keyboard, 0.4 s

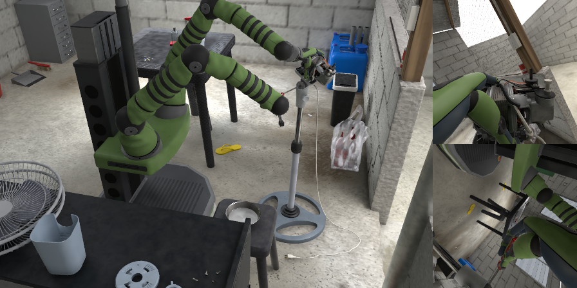R 251 865 1604, 54 25 81, -84 26 47, 10, tips 5 34 147, 22 50 142, 6 68 144. L 420 773 1700, 38 88 29, -64 48 -61, 83, tips 15 8 143, 23 -94 143, 5 -86 143. Camera 1712, -2 56 83, 100 3 0

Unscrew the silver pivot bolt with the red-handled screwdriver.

R> a7 f3 w8 i33 j29 x10 L> x15
